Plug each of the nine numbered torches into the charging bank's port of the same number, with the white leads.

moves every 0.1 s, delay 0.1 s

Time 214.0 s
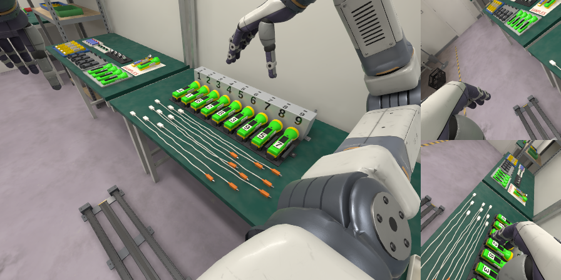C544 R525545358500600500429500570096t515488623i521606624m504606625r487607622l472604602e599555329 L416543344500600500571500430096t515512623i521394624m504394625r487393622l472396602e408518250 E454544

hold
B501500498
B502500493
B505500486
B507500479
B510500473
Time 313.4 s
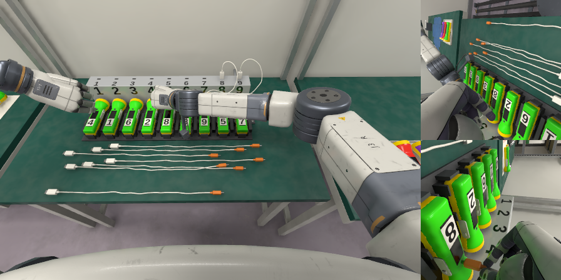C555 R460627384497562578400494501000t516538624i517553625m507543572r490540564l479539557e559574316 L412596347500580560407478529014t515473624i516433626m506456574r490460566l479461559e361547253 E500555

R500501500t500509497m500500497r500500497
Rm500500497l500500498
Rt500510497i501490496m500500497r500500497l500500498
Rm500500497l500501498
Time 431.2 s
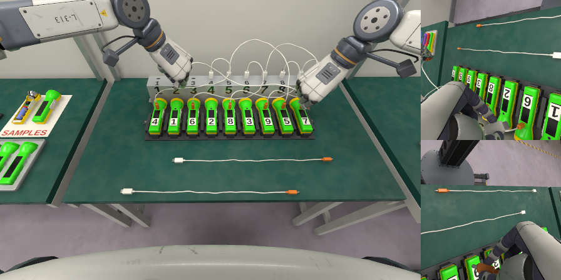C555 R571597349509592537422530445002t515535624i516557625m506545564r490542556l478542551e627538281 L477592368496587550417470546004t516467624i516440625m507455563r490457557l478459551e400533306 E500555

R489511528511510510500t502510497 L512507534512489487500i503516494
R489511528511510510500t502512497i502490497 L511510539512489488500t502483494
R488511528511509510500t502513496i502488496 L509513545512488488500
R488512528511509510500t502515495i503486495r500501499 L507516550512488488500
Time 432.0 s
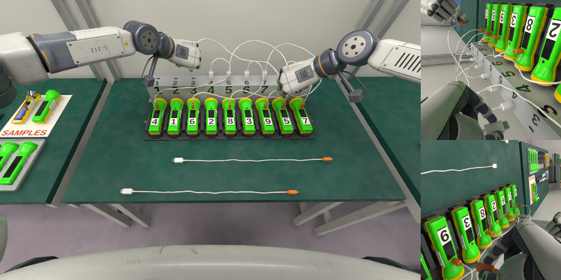C555 R561605372499579561405519475000t516536624i517557626m506545563r490543556l478542551e626546284 L485601401502568573401492511004t516466624i516440625m507455563r490457556l478459551e406547312 E500555

R465520512510509509500 L501530516506495495500
R460522508510509509500 L500524508504497497500
R465522504508508508500 L500514504502498499500t502486495i502514495m500500499
R473520502507505507500e486498516 Lt501492498i501509498l500499499
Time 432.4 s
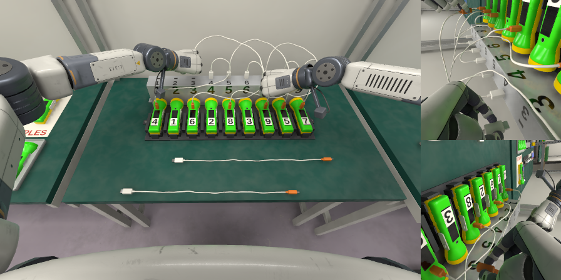C555 R549612378499570571401510490000t516536624i516557626m506545563r490543556l478542551e622548290 L485611409502562578400499503004t516466624i516440625m507455563r490457556l478459551e411557314 E500555

R482518501505503505500e492514509 Lt500493498i500507498e501499500
R487519502504503504500t501512496i502487495e498535501 Lt500493498
R492521505504504504500t501507498i501492497e500545496
R498524506504504504500 Lt501493498m500500501l500501501
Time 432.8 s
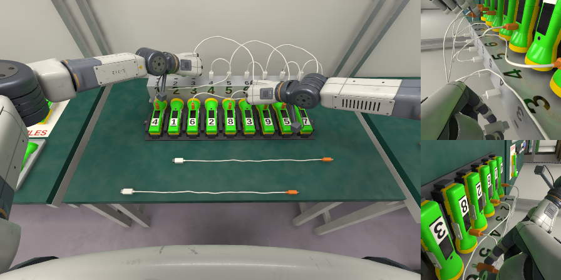C555 R540620379498564577400503496000t516536624i516557626m506545563r490543556l478542551e618553294 L485613410501562579400499502004t516466624i515439625m507455562r490457556l478458550e411557314 E500555

R501519506503503503500
R501514503
R500506502
hold
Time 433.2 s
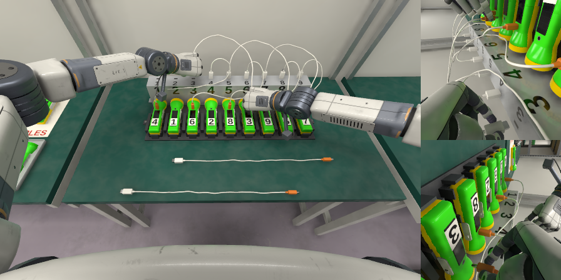C555 R539627381499562579400499500001t516535624i516558625m506545563r490543556l478542551e618566292 L485613410501562579400499502005t516467624i515439625m507455563r490457556l478459551e411557314 E500555

hold
R500500500501500500500 L500501500
R499501500 L499502500501500500500
R499503500502500501500 L499504500502500500500
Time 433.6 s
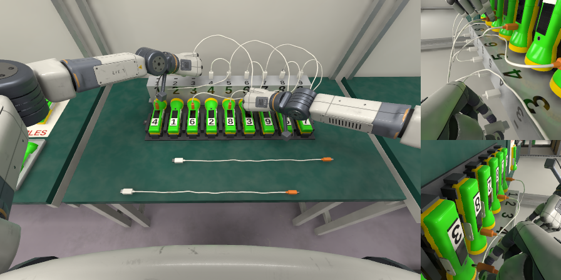C555 R539628382499561579400499500001t516535624i516558625m506545563r490543556l478542551e618566292 L485613410501562579400499502005t517467624i515439625m507455563r490457556l478459551e411557314 E500555

R498505500503500501500 L499506500503500500500
R499506500503500501500 L499508500503500500500
R500507499 L499508500
R500506500 L499507500
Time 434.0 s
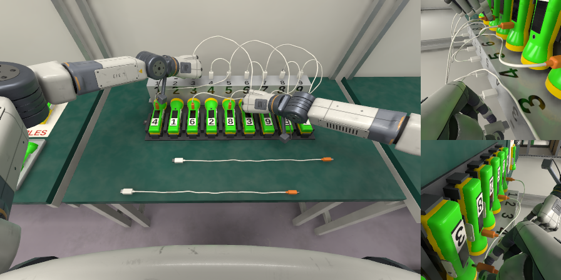C555 R539629382499559581400498500001t516535624i516558625m506545563r490543556l478542551e618571290 L485615410501559581400499502005t517467624i515439625m507455563r490457556l478459551e411558314 E500555

R500506500500500501500 L499505501
R501504501 L499504501499499499500
R501503501499500501500 L499503502495499499500
R501503501499500501500 L499503503493499499500t500491498i501510497
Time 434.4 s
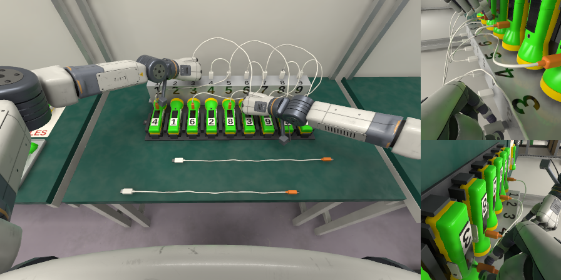C555 R539631382498558581400497500001t516535624i516558625m506545563r490543556l478542551e617573290 L485617410501559581400499502004t516466624i515439625m507455563r490457556l478459551e411560314 E500555

L500504501500500499500t500489497i502512496
Rt501509497i501491497 L501505498508500499500t501488496i502513495
R501503500t502511497i502489497 L506505496507501500500t502486495i503515495e497507498
Rt502513496i502486496 L503503499500501500500t503484494i503517494e497531493
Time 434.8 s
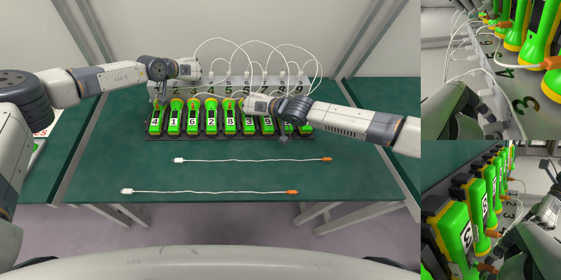C555 R539632382497559581400495500001t515535624i516558625m506545563r490543556l478542551e617572291 L485617410501559581400501501004t514466624i515439625m507455563r490457556l478459551e411561314 E500555

Rt503515495i503484494 L497502502496500500500t504483494e497538491
Rt502516494i503482493 L494502502497499500500t505482494e498523494
Rt503517494i504481492 Ll501500500
L499503501
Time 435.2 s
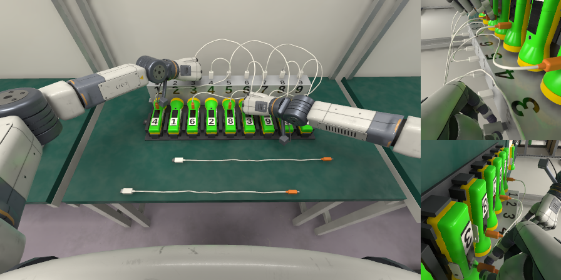C555 R539631382497559581400495500000t515536624i516557626m506545563r490543556l478542551e618572291 L485617410502559581400501502004t514466624i516440625m507455563r490457556l478459551e410570311 E500555

hold
R501503501499501500500
hold
hold
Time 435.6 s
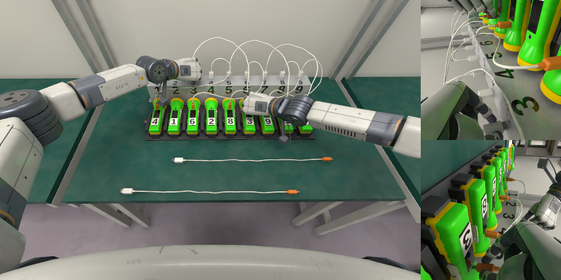C555 R539631382497559581400495500000t515536624i521557626m506545563r490543556l478542551e618572291 L485617410502559581400501501004t515466624i516440625m507455563r490456556l478458551e410571311 E500555

R502504502496500502500 L499504502495499499500
R502504503493500504500t504517494 L499505503492497499500
R503504504491500505500 L498506505488497498500
R505505505491500505500 L498507505489497498500
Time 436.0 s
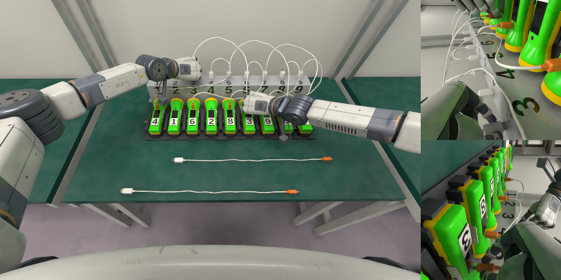C555 R539632382496561579400493500000t515536624i521557626m506545563r490543556l478542551e617568293 L485617411502561579400502500004t515466624i516440625m507455563r490456556l478458551e411570312 E500555

R505505504495500503500t507517494 L497508502498498499500t505484495
R504506502500501501500 L498509499507498500500
R501507498505501500500 L498509500504499501500
R503507498507501499500 L498507503494500500500
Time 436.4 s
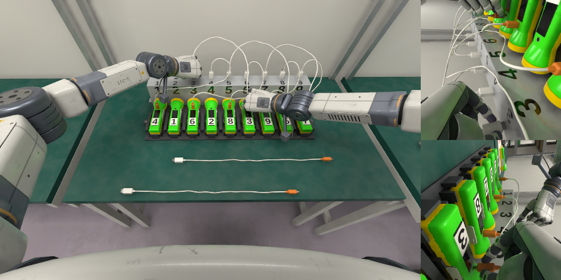C555 R539632383492565575401487501000t515537624i521557626m506545563r490543556l478542551e614558298 L485617411500565576400505496003t515465624i515439625m507455563r490456556l478458551e412570312 E500555

R503506501504500499500 L499505506487500500500
R503505503499500499500t508517494i499481492 L499506506487500500500
L499507503496500501500
L498508500507500501500
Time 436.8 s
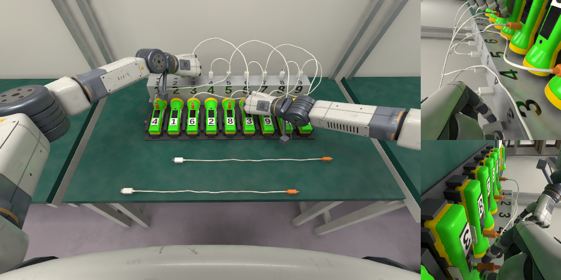C555 R539632383492561579401487500000t515537624i521557626m506545563r490543556l478542551e617566294 L484617412501572569400505496004t515466624i516439625m507455563r490456556l478458551e414570314 E500555

R503506502t508516494i498480491 L499509497513500502500
L499509497513500501500
Ri495479490 Le494498498
Rt501516494i489486494 L499507501500500500500
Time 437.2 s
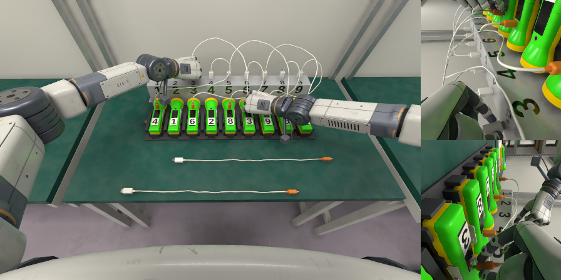C555 R539632383492562578401487500000t516537624i530554625m506545563r490543556l478542551e616565295 L484618411500562578400505496004t516466624i516439625m507455563r490456556l478458551e411570312 E500555

hold
Ri500481492
L499507501499500501500
hold
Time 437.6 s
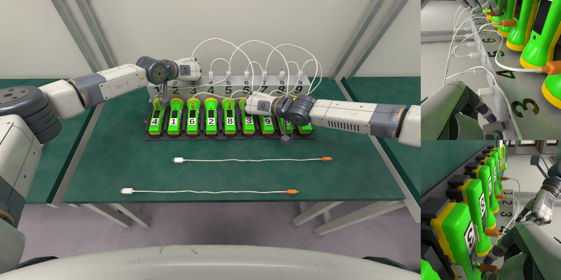C555 R540633382492562578401487500000t512536624i516557626m506545563r490543556l478542551e616565294 L484618411500562579400505497004t515466624i516439625m507455563r490456556l478458551e410569312 E500555

hold
hold
R499503503497500499500
R499504504495500499500
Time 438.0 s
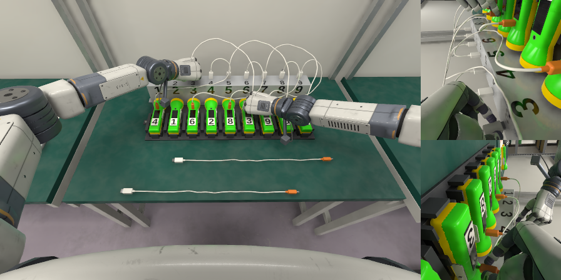C555 R540633382493562578401488501000t512536624i516557626m506545563r490543556l478542551e616565294 L484618411500561579400505497004t516466624i516439625m507455563r490456556l478458551e410569312 E500555

R499506505493500499500
R501507504494500499500
R501507503497500499500
R502508502501500500500
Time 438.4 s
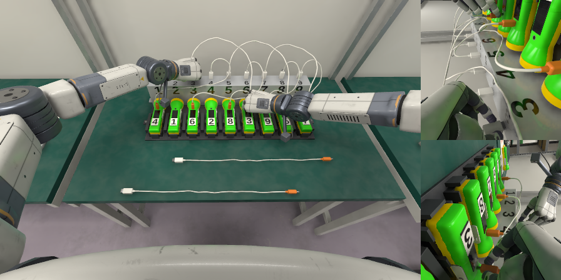C555 R540633383493567574401488501000t511537623i516557626m506545563r490543556l478542551e613557300 L484618411500561579400505497004t516466624i516439625m507455563r490456556l478458551e410569312 E500555

R500509500505500500500
R501508499507500500500
R502507500503501499500
R503506503499501499500
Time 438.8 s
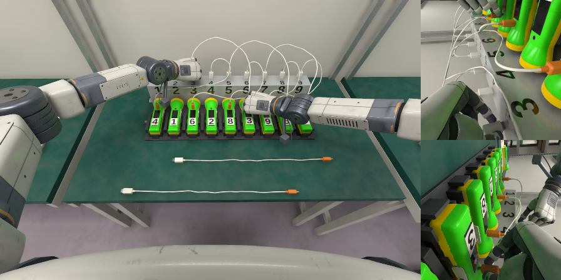C555 R539633383493563577401488500000t510537623i516557626m506545563r490543556l478542551e615564296 L484618411500561579400505497004t516466624i516439625m507455563r490456556l478458551e410569312 E500555

hold
hold
hold
R501503501499500500500 L499504501
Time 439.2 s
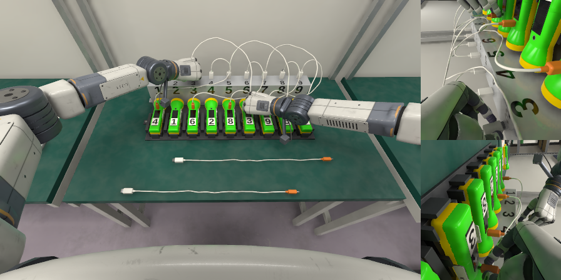C555 R540633383493563577401489501000t511537623i516557626m506545563r490543556l478542551e616564296 L485618411500561579400505497003t516466624i516439625m507455563r490456556l478458551e411569312 E500555

R500501501t506512496i503486495 L499502501t503488496i502512496
R500499501t502504499i501495499 L500500501t501496499i501504499
R500498501t499499500i499501500 L500499500t500501500i500499500
R500498501t499497500i498503500 L500499500t500503500i500497500
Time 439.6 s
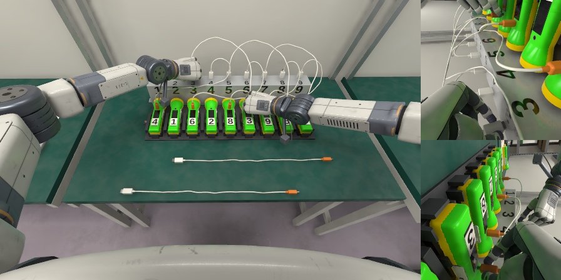C555 R540633382493564577401489501000t512536624i517558626m506545563r490543556l478542551e616563295 L484617410500562579400505497004t516466624i516439625m507455563r490456556l478458551e410568312 E500555

R499496501t500496500i499505500 L500497500t500504500i500496500
R499490502 L500491502
R499484503t504505501i501494500m500499512r500497510l501497508 L500484503t499496500i500504500m500501511r500503510l501502508
R500484503t504505501 L500483504t499496500i500504500
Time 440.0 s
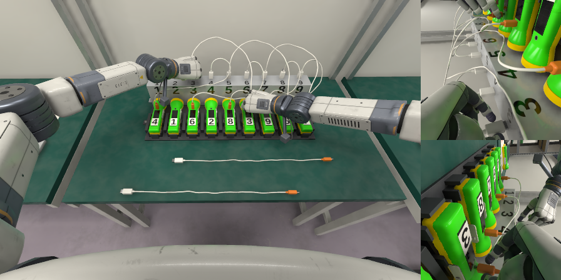C555 R539631382494564577401489501006t511532624i515562626m506545563r490543556l478542551e616562295 L484616410500562578400504497010t516470624i516435625m507455563r490456556l478458551e410567312 E500555

R500488502i501492499 L501487503t499496500i500504500
R500494501i501494499 Lt499501500i500505500
Rt501507497i501491497m500500499r500501500l500501500 Lt500502500
Rt501513495i502487495m500500497r500500497l500501498 Li500505500
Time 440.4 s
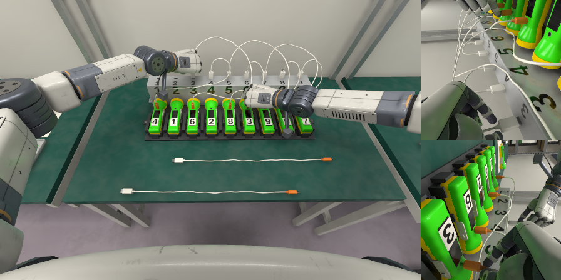C555 R540627383493564577401489501000t515537625i516555626m506544574r490540565l479539559e616557296 L485611411500562578400504497004t515466624i516439625m507456574r490460565l479461559e410565312 E500555

Rt502518494i503483493l501500497 Li500505500
Rt502518494m500500497r500500497l501501497 Li501505500
R500501500m500500497r500500497 L500501500i501505500
Rm500500497l501501498 L500503500t501495499i501505498
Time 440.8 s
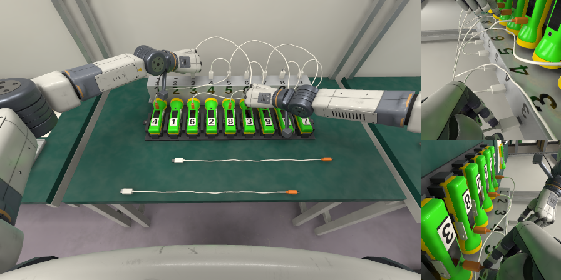C555 R539626383493564577401489501000t515538624i517552625m506544571r490540563l479539556e616557296 L485611411500562578400504496003t515468624i516445626m507456574r490459566l479461559e410565312 E500555

Rm500500497r500500497l500500498 L500505499t501488497i502511496m500500498r500500498l500500498
Rm500500497l500500498 L500507498t502482495i503516493m500500497r500500497
Rm500500497r500501497l500500498 L499509498t501485495l501500497
R500501501m500500497r500501497l500501498 Lm500500497r500500497
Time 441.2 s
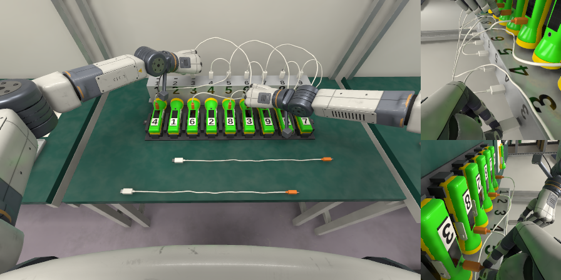C555 R539626384493564577401489501000t515538624i517552625m507544568r490540560l479540554e616557296 L485611411500562579400505497000t516463623i517450625m507456573r490459565l479461558e410566312 E500555

Rm500500497l500501498 Lt500488495i501515493m500500497r500500497l501499498
Rr500501498 Li500515493m500500497l500500498
Rm500501498l500501499 Lt501489496m500500497r500500497l500500498
Rr500501499 Lm500500497l500500498
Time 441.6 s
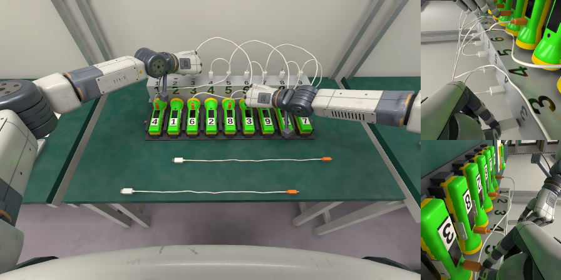C555 R539626384493564577401489501000t515538624i517552625m507544564r490541557l478541552e615557296 L485612411500561579400505497000t515460622i517450625m507456569r490460561l479460555e410566312 E500555

Rr499502499 Lm500500497r500499497l500499498
Lm500500497l500499498
R500502502 Lm500500497r500499498l500499498
Lm500499498r500499498
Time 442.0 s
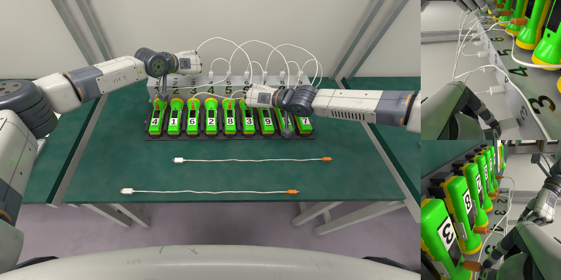C555 R539626384493564577401489501000t515538624i517552625m507545563r490543556l478542551e615557296 L485612411500561579400505497000t515460622i517450625m507456565r490459558l478459553e410566312 E500555

Ll500499499
Lm500499499r499499499
Lr499499499
hold
R500505501 L498509501r500499500
R501510500 L499511502
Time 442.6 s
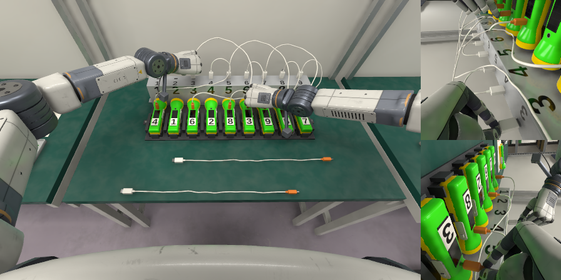C555 R539626384493564577401489501000t515538624i517552625m507545563r490543556l478542551e615557297 L485612411500561579400505497000t515460622i517450625m507455563r490458556l478458551e410566312 E500555

R503515499 L498515502
R504519499t502518493e499505500 L498518502
R505523500i503484493e497506502 L498520501
R506528501i503483493 L498519502
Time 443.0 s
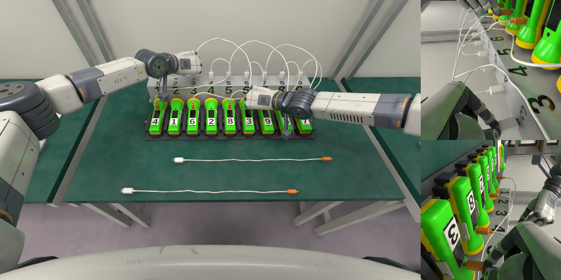C555 R540628384493563578401488500000t513542623i517552625m507545563r490543556l478542551e615559297 L485612412501561580400505497000t515460622i517450625m507455563r490457556l478458551e410567313 E500555

R506527502
Rt505513495
hold
hold
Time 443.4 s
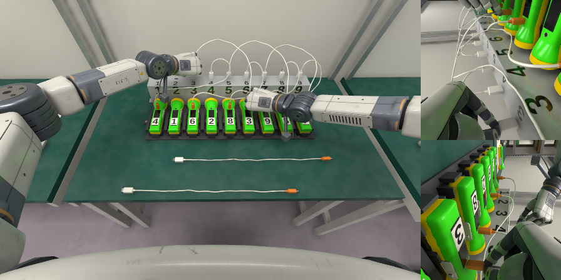C555 R540629385492561579401487500000t512543622i517552626m507545563r490543556l478542551e615560298 L485613413501560580400505497000t515460622i517450625m507455563r490457556l478458551e411568314 E500555

L499517503
L499519504
L499521504
L498522503
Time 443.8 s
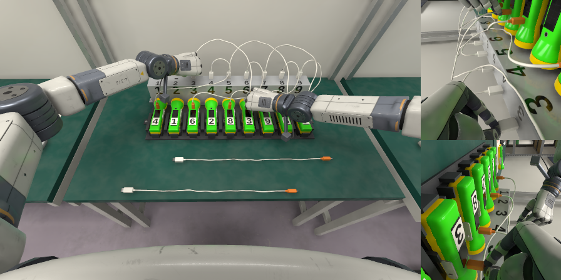C555 R540629385492561579401486500000t512543622i517552626m507545563r490543556l478542551e615560298 L485613413501560580400506497000t514460622i517450625m507455563r490457556l478458551e411568314 E500555

L497522503
L497522503
hold
hold
L497523504
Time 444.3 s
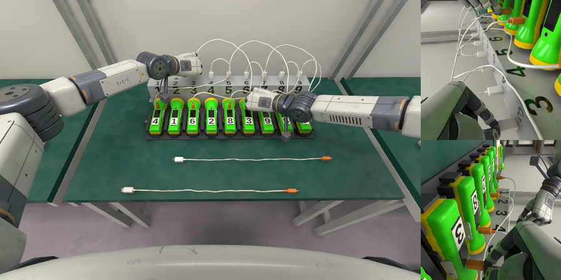C555 R540629385492561579401486500000t512543622i517552626m507545563r490543556l478542551e615560298 L485613413501560580400506497000t514460622i517449625m507455563r490457556l478458551e412569315 E500555

L496524504
L496526504
L496527504
L496528503
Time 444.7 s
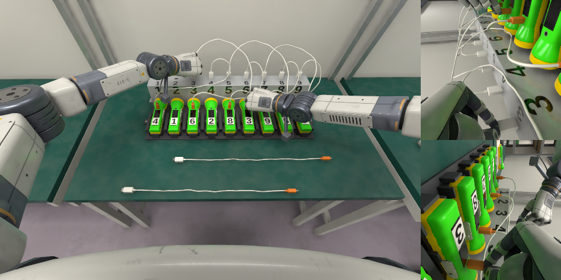C555 R540629385492561579401486500000t512543622i517552626m507545563r490543556l478542551e615560299 L485613414501559580400506497000t514460622i517449625m507455563r490457556l478458551e412569315 E500555

hold
hold
R502517501497500498500t505510496i503485493m500500501r500499501 L497518502497500501500t502491497i502513495m500500501r500500501
R501508501499500499500t504501499i500495497m500499505r500498503l500500502 L498509501499500500500t502499499i501503498m500500502r500502503l500501501
R500505501t503490501i498507499m500499509r500499505l501497505 L499504501t501508501i499491500m500501506r500501505l501501504
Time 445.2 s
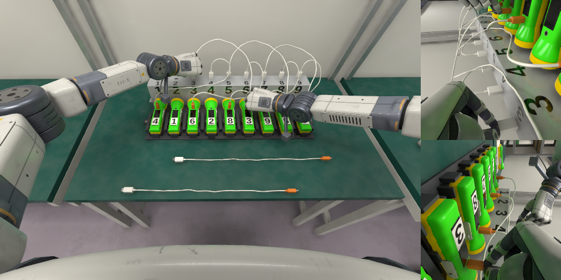C555 R540629385492561579401486500000t512543623i518552626m507545563r490543556l478542551e615560298 L485613414501559581400506497000t514460622i517449625m507455563r490457556l478458551e412569314 E500555

R501502499500500500500t501486502i495512500m500501508r500498506l501497507 L500500499500500500500t501511502i499487500m500503509r500502505l501502505
R500496496t502486502i497513500m500500506l501498506 L500496495t501512503i498485501m500501505r500501504e494490499
R501491490t501492501i498511500r500500502 L501492489t501509502i498487501r500500502
R504484480499500499500t500498500i498507500r500500502 L500485478500501501500t500503501i499495501m500500502r500500502l500500502
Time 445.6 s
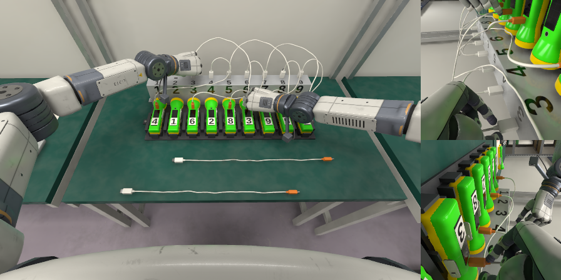C555 R541628382492561579401486500007t515531624i516562625m507545572r490541562l479539558e618562293 L485613411502559580400507497006t515469624i516438625m507457571r490459562l479460556e409567311 E500555

R506480471498498498500m500499501r500500502l500500501 L500483468498502502500i500501500m500501503r500500502
R504484473498496497500r500499503 L498485471497502503500t500499499r500500502l500500502
R507490484497496496500i500498500r500500502 L498493480497503503500m499499502r500500502l500500502e489487496
R509497492496496496500i500496500 L498501488496504504500e495487499
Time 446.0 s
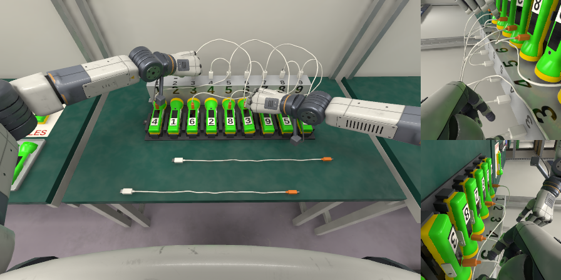C555 R542622373491562578401488498012t515529624i515568625m507543574r490540565l478539559e624561286 L485606401502561580400505499011t515472625i515434625m507458573r490459564l478460558e402563309 E500555

R514496495496497496500 L499502490496504504500e496488499
R514496494496496496500 L499501488495504504500r500501501l501501501
R514496492496496495500i500499500e486459507 L499499486496504504500
R513496492496495495500e492471501 L498499486496505505500
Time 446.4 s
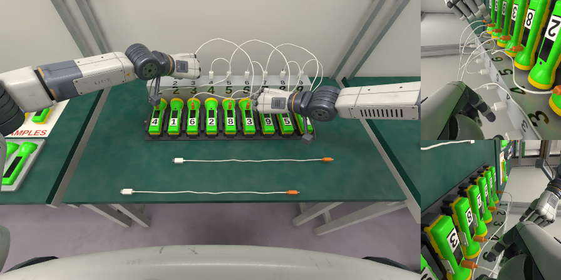C556 R546620370490566574400493493010t515529624i515565625m507543574r490540566l478539559e620539291 L484607396502565576400500504011t515472624i515435625m506456574r490459566l478461559e400558308 E500555

R513498492495495495500e500486496 L498501487495505505500
R513498493495495495500e503491494 L499501487495505505500
R513498493495496495500e506495492 L499502487495505505500
R514497492495495494500e507497491 L499501486495505505500i500499500
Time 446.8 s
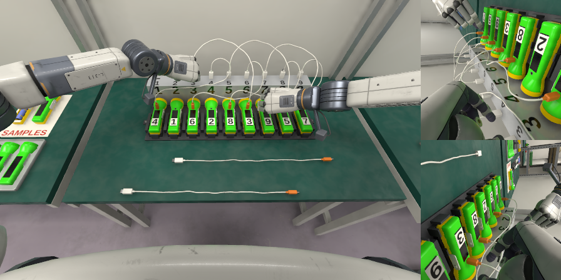C555 R551619367490571570401499487010t515529624i515565625m507543574r490540566l478539559e619531290 L484607391503569572401493510011t515472624i515435625m506456574r490460566l479461560e398556307 E500555

R516496491494493493500e507496490 L498500483493507506500
R521496489492492491500e506494490 L498501479492508508500
R524495487491491489500e505491490 L497502476490509509500t500501500
R528493485490489488500e505491490 L497502472489510511500
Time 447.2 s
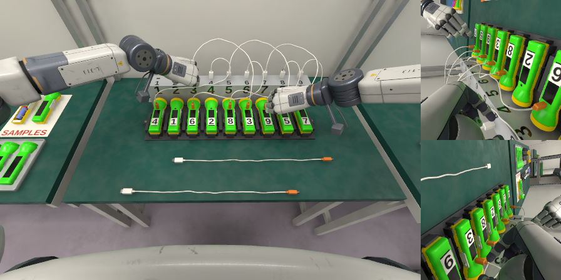C555 R557617363490577563403506478010t515529624i515565625m507543574r490540566l478539559e622529286 L483607384503575566403486520012t515472624i515434625m506456574r490460566l479461560e398554307 E500555

R530492483489488487500e504492491 L496502469488512512500
R531492483489488487500e503492492 L497503468488513512500
R531493483488488487500e502495495 L497503469487512512500i500499500
R529494484488487487500e502499497 L498503470487512512500
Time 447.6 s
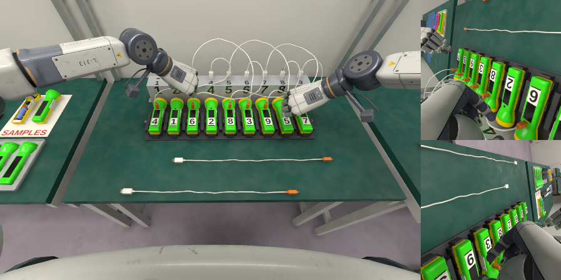C555 R569614356495586551409518462010t515529624i515565625m507543574r490540566l478539559e623526282 L481608372500584554410476537013t515473624i515434625m506456574r490460566l479461560e398550307 E500555

R528494484488487487500e502503499 L498504471487512513500t500501500
R525496485489487487500e501506501 L498505473488512513500
R523499486489487487500e499508505 L498506475488512512500
R521501487488487487500e497510509 L498507476488512512500
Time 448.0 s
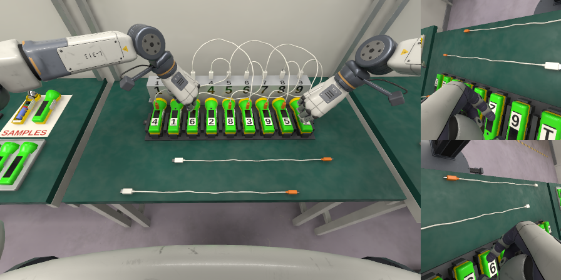C555 R580612349503593537421525444010t515529624i515565625m507543574r490540566l478539559e624526281 L480610360492591540422469555014t515473624i516433625m506456574r490460566l479461560e402547310 E500555

R520503489488487487500e496510510 L498508479487512512500
R518505490489487487500e495512512 L499509481487512513500
R516508491489487487500e494514513 L500510483488512512500
R513509492489487487500e492517516 L500511485488512512500
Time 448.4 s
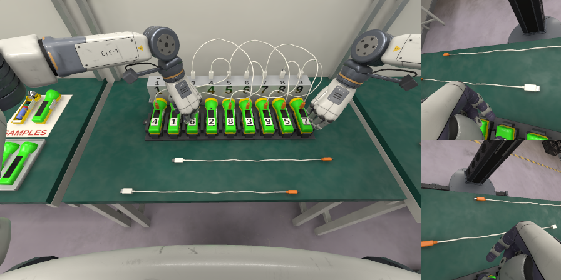C555 R589613344514596524437528427010t515529624i515565625m507543574r490540566l478539559e624530284 L479613351483595527438468572014t515473624i516433625m506456574r490460566l479461560e409546313 E500555

R512511493489487487500e491518516 L500512486488512512500
R510512494489488487500e490518516 L500512488488513513500
R510513494489488487500 L500513488488513513500
R510514494489488487500 L501513488488512513500
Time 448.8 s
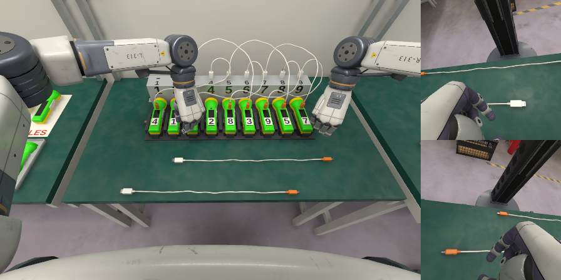C555 R594617341527595514456525414010t515529624i515565625m507543574r490540566l478539559e621537290 L478617345471594516457472586014t515473624i516433625m506456574r490460566l479461560e419548317 E500555

R510513494489487487500 L501514488488512512500
R510513493489487487500 L500513488488512512500
R510514493489487487500 L500515488488512512500
R509518494489488487500 L500517489488512512500
